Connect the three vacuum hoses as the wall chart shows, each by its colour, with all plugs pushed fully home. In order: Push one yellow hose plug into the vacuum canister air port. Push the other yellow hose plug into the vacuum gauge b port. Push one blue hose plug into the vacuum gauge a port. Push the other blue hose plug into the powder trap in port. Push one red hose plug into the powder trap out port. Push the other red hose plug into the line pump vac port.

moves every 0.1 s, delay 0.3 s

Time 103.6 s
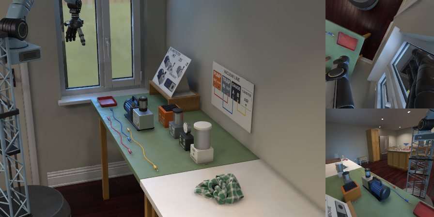C520 R341687999500600501434500575152t500408676i530590678m500590678r470590678e303545999

hold
B500500499
B500500495
B500500489
B500500483
B500500478
R501500499 B500500473
R501500499 B500500468
B500500464
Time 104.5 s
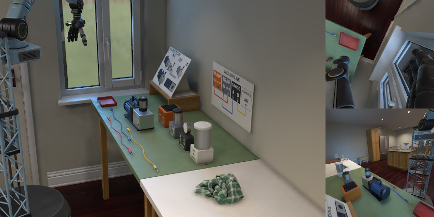C520 R346687999500600500436500577152t500408676i530590678m500590678r470590678e306545999

B500500459
B500500454
R501500499 B500500449
B500500445
B500500442
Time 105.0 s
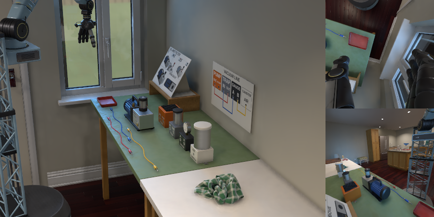C520 R367687999500600500446500584152t500408676i530590678m500590678r470590678e317545999

B500500438
B500500434
R501499499 B500500431
B500500429
B500500427
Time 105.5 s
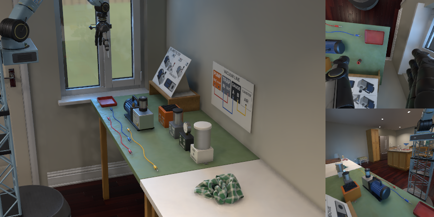C520 R399687999500600500465500594152t500408676i530590678m500590678r470590678e335545999

B500500424
B500500422
B500500421
B500500420
B500500419
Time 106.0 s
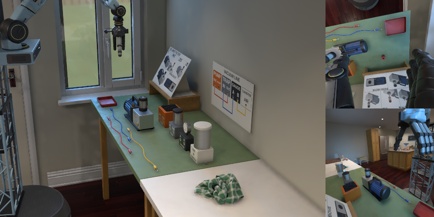C520 R431687999500600500492500600152t500408676i530590678m500590678r470590678e352545999

B500500419
B500500419
B500500419
B500500419
B500500421
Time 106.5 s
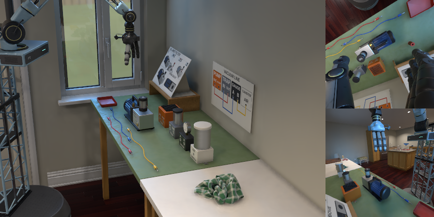C520 R452687995500600500522500598152t500408676i530590678m500590678r470590678e364545978

B500500422
B500500424
B500500426
B500500429
B500500432
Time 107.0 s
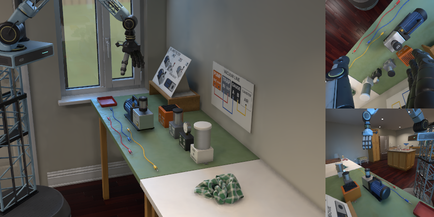C520 R455687937500600500550500586152t500408676i530590678m500590678r470590678e366545948

B500500435
B500500438
B500500441
R500500501 B500500445
B500500449
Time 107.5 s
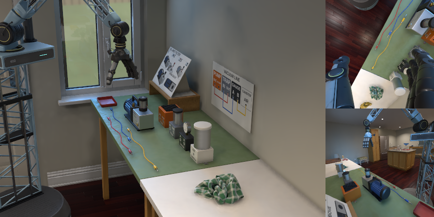C520 R443687887500600500571499570152t500408676i530590678m500590678r470590678e360545921

B500500454
B500500459
B500500464
B500500468
R500500501 B500500473
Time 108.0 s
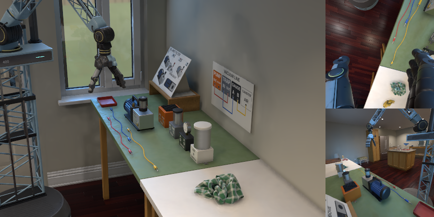C520 R426687852501600500584499554152t500408676i530590678m500590678r470590678e351545902

B500500478
B500500484
R501499501 B500500489
hold
B503500499
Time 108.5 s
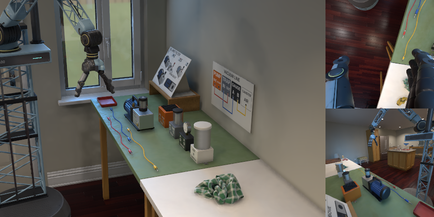C520 R413687835501600500590499544152t500408676i530590678m500590678r470590678e345545893

B510500500
B520500500
B530500501
B539500501
B547500501
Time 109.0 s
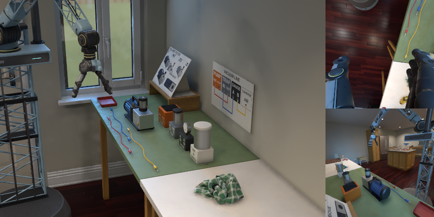C520 R412687831501600500591499542152t500408676i530590678m500590678r470590678e344545890

B554500501
R500501499 B560500501
B564500501
B567500501
B568500501
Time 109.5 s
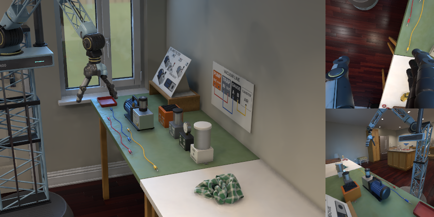C520 R421687811501600500590500543152t500408676i530590678m500590678r470590678e354545870

B568500501
B566500500
B562500500
B557500501
B551500501
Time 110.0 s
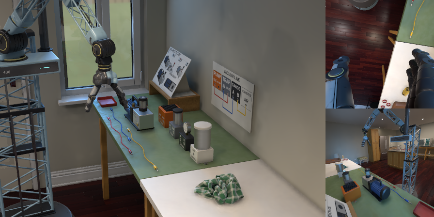C520 R437687778501600500590500543152t500408676i530590678m500590678r470590678e370545837

B543500500
B534500500
B525500500
B515500500
B505500501
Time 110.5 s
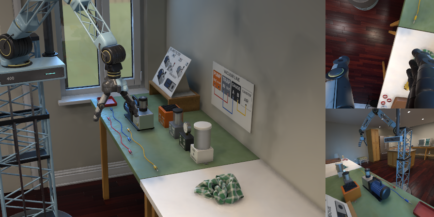C520 R450688751500600500590500543152t500408676i530590678m500590678r470590678e382545811

B500500507
B499500516
B500500526
R502500501 B500500536
B500500545
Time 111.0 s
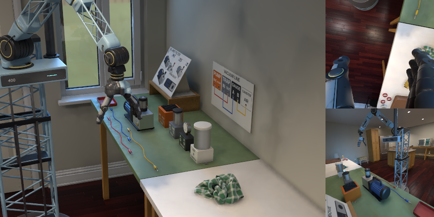C520 R454687746501600500590499544152t500408676i530590678m500590678r470590678e386546805

R500499502 B499500553
B499500560
R500500501 B500500566
B500500570
B500500573
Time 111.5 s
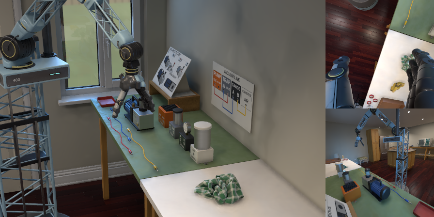C520 R471687770501600500583499556152t500408676i530590678m500590678r470590678e394545817

B500500575
B500500575
B500500574
B500500572
B500500568
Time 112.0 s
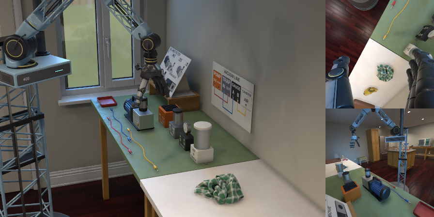C520 R491687817500600500565500576152t500408676i530590678m500590678r470590678e405545843

B500500562
B500500556
B500500548
R500500499 B500500540
R500500498 B500500531
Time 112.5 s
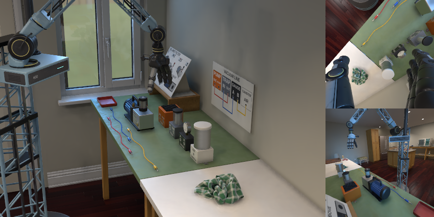C520 R498687867500600500543500590152t500408676i530590678m500590678r470590678e408545870

B500500521
R500500498 B500500510
R500500497
hold
hold
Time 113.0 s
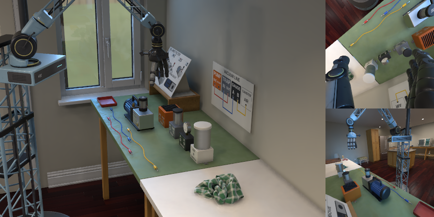C520 R496687894500600500530500595152t500408676i530590678m500590678r470590678e407545884

hold
R500501500
R500505499e500505500
R500513499e500513500
R499521500e500520500
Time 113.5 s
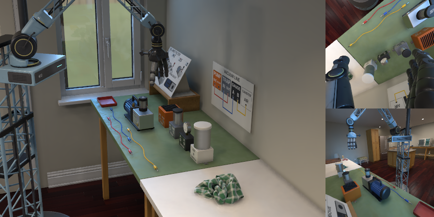C520 R496687894500600500529500596152t500408676i530590678m500590678r470590678e406545884

R500525501e502523500
R500524500e502522500
R500521499e500520500
R499519500e499520501
R499519501e499520501
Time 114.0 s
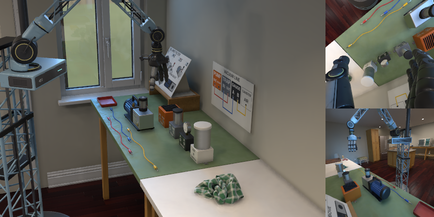C520 R496696894500600500529500596152t500408676i530590678m500590678r470590678e407553884

R500517501e498519500
R500510500e497514499
hold
hold
hold
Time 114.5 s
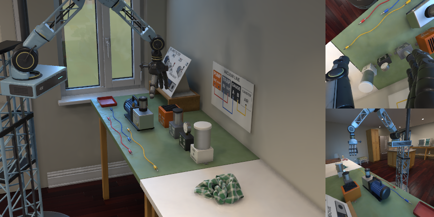C520 R496707894500600500529500596152t500408676i530590678m500590678r470590678e407564884

hold
hold
Ri500503499r500503499
Ri500513494r500513494
Ri500520490r500520490
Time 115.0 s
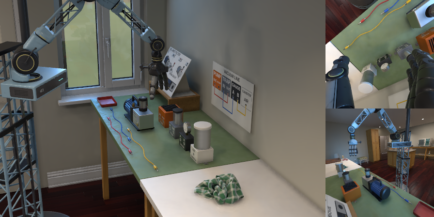C520 R496708894500600500529500596152t500408676i530590678m500590678r470590678e406566884

Ri500528483r500528483
Ri500521485r500521485
Ri500514489r500514489
Ri500505496r500505496
Ri500505496r500505496
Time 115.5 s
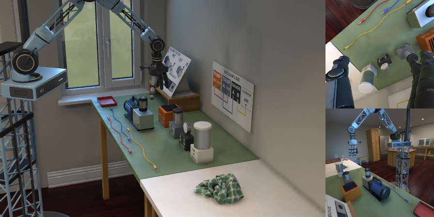C520 R496708894500600500529500596152t500407676i530611668m500590678r470611668e406566884

Ri500503497r500503497
R500501499t500504500m500496500
R500504497500501500500t500507500m500493500
R499508492500504499500t500510500m500491500
R498513488500507498500t500510499m500490499
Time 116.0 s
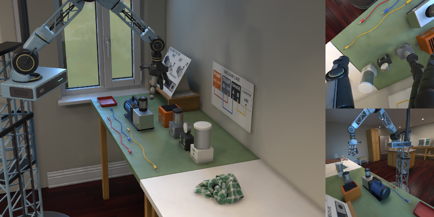C520 R496707894500600500529500596152t500407676i530623658m500590678r470623658e406566884

R498516486500508498500t500510499m500490499
R498518485500509498500t500508500m500490500
R499518485500508498500t500507500m500490500
R498518485499508498500t500506500m500489500
R498518484499508498500t500507500m500489500
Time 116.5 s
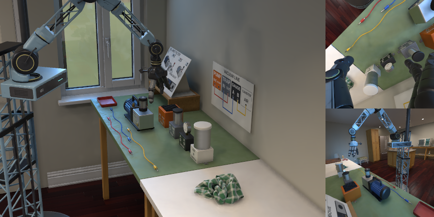C520 R495713889502600500538499593131t500421676i530621660m500576678r470621660e408567883

R498518485500507498500t500507500m500489500
R498518485500507498500t500508499m500489500
R498518484499508498500t500508499m500488500
R498518485499507498500t500509500m500488498
R498518486500507498500t500509500m500488492
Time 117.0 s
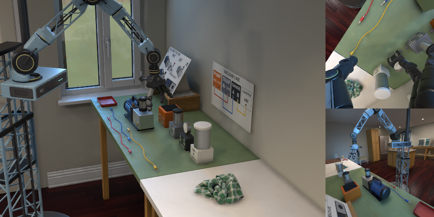C520 R495723881506600499551498586106t500431676i530621660m500560678r470621660e411570882

R499518485500507499500t500509500m500489487
R498519485499507499500t500509500m500490485
R498519486499507498500t500509499m500491490
R498519487499507498500t500510495m500491495
R499518485499507498500t500511490m500490499
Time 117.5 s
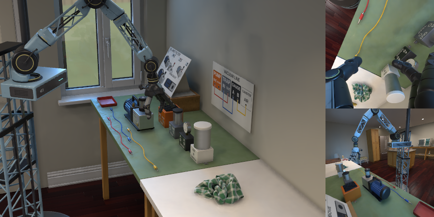C520 R494733873508600498563497578074t500442676i530621660m500540670r470621660e415575880

R498519485499507498500t500511485m500494499
R498518486499506499500t500510487m500495500
R498519486499506499500t500510491m500497500e509513501
R499519486499507498500t500508496e509513501
R499519486499507498500t500507499e509513500
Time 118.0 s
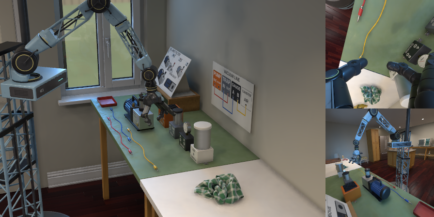C520 R493744865510599495573496568043t500459667i530621660m500526660r470621660e420581880

R498519486499506499500t500505501e509513499
R498519486499506499500t500502501e509514498
R498519486499506499500t500503499i500502498m500496498r500502498e509514498
R499518486499506498500t500501500i500503497m500500499r500503497e508514498
R499519487499506498500m500499500
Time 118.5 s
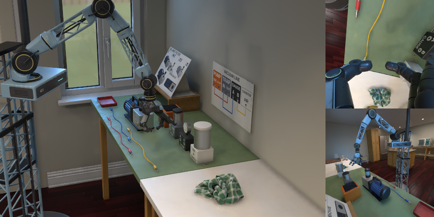C520 R493754857512599492581496559029t500471657i530621660m500523660r470621660e425588879

R498519487499506498500t500503499i500502498m500497499r500502498
R498519486499506499500t500502500i500504496m500501501r500504496
R499519486499507499500
R499520487499506499500
R498520487499506499500
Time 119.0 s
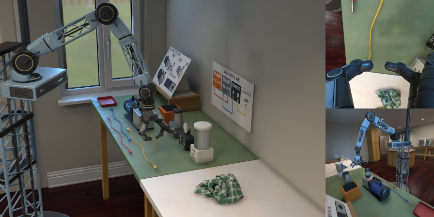C520 R492765850513599489587494549025t500473658i530620661m500521659r470620661e430596878

R498520487499506499500
R499519487499506498500
R499519488498506499500
R499519489498506499500
R499517492499505499500
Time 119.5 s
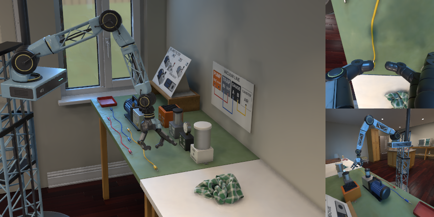C520 R491776843512598485592494538024t500475657i530620661m500522660r470620661e435606877

R500513493499504499500
R500509495
R500505498
R500502499
hold
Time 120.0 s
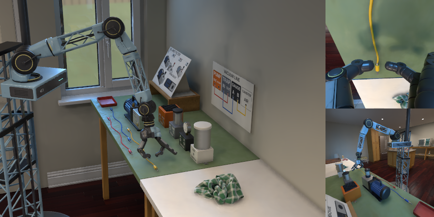C520 R491785837512598482596493528024t500475657i530620661m500522660r470620661e438615877

hold
hold
R499501499500499500500
R499501497500498500500
R500502496501498500500
R500503496501498500500
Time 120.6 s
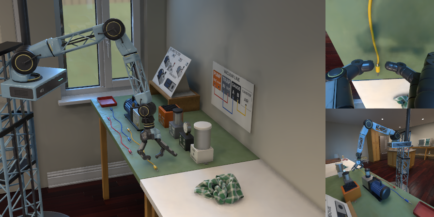C520 R491787836512597482596493528024t500475657i530620661m500522660r470620661e439616877

R500504496500497500500
R500504497500497500500
R500503497500497500500
R500504496500497500500
R500504496
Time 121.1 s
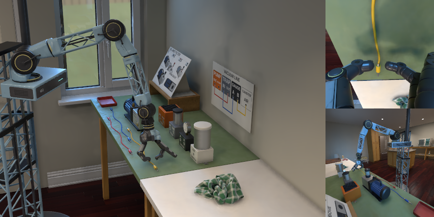C520 R491788835513598483594493532024t500475657i530620661m500522660r470620661e439617873

R500504497
R501504497
R501504496
R501504496
R501504496
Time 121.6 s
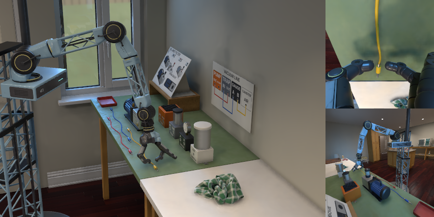C520 R491790833514598483593493536024t500475657i530620661m500522660r470620661e440618870

R501504496
R501503496
R501503497
R502504497
R502504496
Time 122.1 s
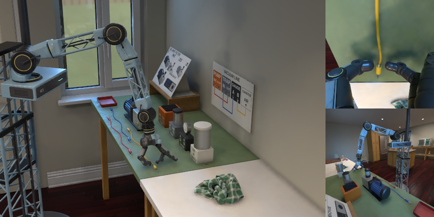C520 R492793831513598483593493536024t500475657i530620661m500522660r470620661e441621868

R501504496
R501504496
R501504497
R499499501t500500501
hold
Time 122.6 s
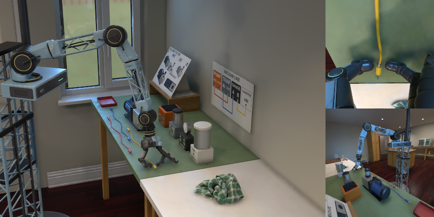C520 R493795829513598483593493536024t500475657i530620661m500522660r470620661e441623866

R500500501
hold
hold
hold
Rt500503500m500497500
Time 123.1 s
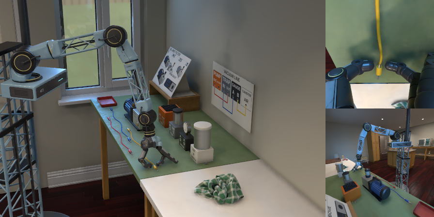C520 R493795829514598483593493536024t500475658i530620661m500522660r470620661e441623866

Rt500505500m500495500
Rm500495500
Rt500504500m500495500
Rt500503500m500495500
Rt500503500m500495500
Rt500503500m500495500
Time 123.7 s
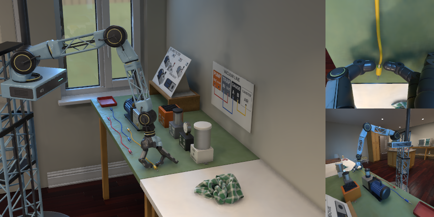C520 R493795829514598483593493536015t500479657i530620661m500518660r470620661e441623866

Rt500504500m500495500
Rt500504500m500495500
Rt500499500m500499500
Rt500504498i500503497m500493496r500503497
Rt500508495i500499500m500486491r500499500
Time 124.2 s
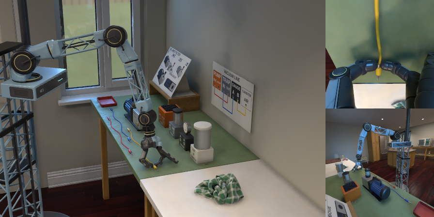C520 R493795829514598483593493536005t500483658i530620661m500511660r470620661e441623866

Rt500511494i500496503m500484490r500496503
Rt500507496i500494505m500489494r500494505
Rt500505498i500495504m500492496
R499498499t500503499i500497502m500494498
R499493499i500500499m500495498r500503497
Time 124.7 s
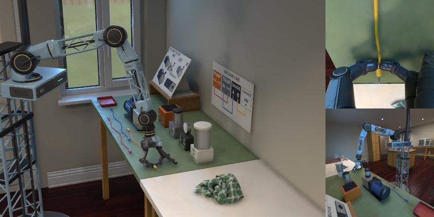C520 R493795829514598483593493536001t500484657i530616665m500509659r470613666e441623866

R500488499i500502498r500505496
R500484500t500504498i500506496r500504497
R500482500r500498501
R500485500i500505496r500497502
hold
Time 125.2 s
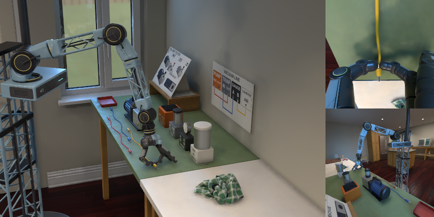C520 R493791829514598483593493536002t500484658i530611668m500509660r470615665e440620866

R500499501i500499501r500497502
Ri500497502
hold
Ri500499500
R500498499i500498501
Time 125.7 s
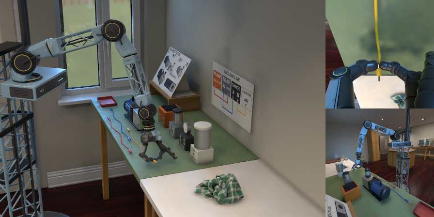C520 R493786829514598483593493536002t500484658i530616664m500509660r470611667e439615867

R501494499i500497502
R505489495501498499500
R514483488501496499500
R526481479502491500500i500499501
R538484472503483500500
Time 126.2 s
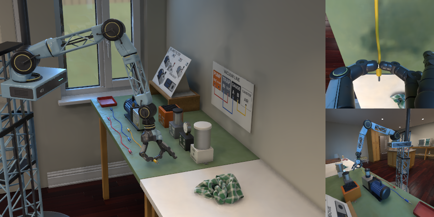C520 R493785829514598483593493536002t500484658i530611667m500509660r470610668e439615867

R545489468503477499500i500501499r500501499
R546492470503474499500i500502498r500502498
R540494480503474499500i500503498r500503498
R530493493503477499500i500503498r500504498e496513464
R518494505502478499500i500503498r500503498e496507475
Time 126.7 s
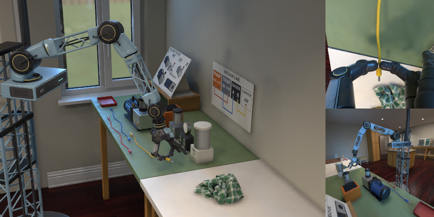C520 R511777816518598491579491561002t500484658i530610668m500509660r470610668e437613848

R508494514502475499500e494502477
R501496517502473500500r500501499e493501477
R497497516502472500500
R497498516502472500500
R496499517502472501500
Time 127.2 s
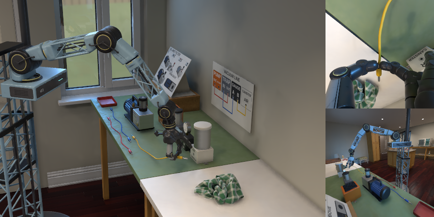C520 R522773816519598504542489590002t500484658i530614665m500509660r470614665e435619829

R496502520502473501500
R496506527502475501500
R499512533502480501500
R505522536502487502500
R510528532502493503500
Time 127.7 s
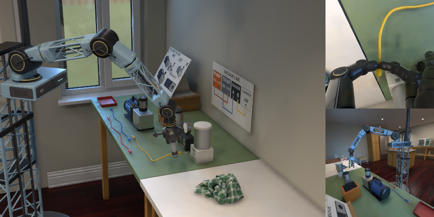C520 R520773827513598515491487599002t500484658i530615665m500509660r470615665e432621819

R515524523501496502500
R514515513r500499501
R510508507501500500500i500498501r500497502
R506503502i500497502r500496502
Ri500496502r500497502
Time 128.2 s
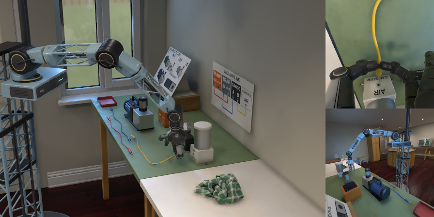C520 R525785842506598519473483595002t500484658i530615665m500509660r470615665e437636824

R500500500i500497502r500498502
Rr500498501
hold
hold
R502499500
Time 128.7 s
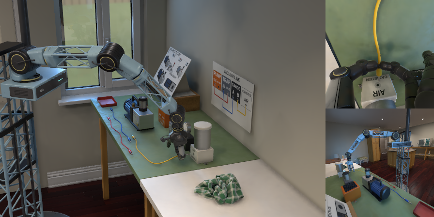C520 R527786844506598520473483595002t500484658i530610668m500509660r470612667e438640825

R504499500
R505500500
R505500500
R505500500
R505500501
R506500501
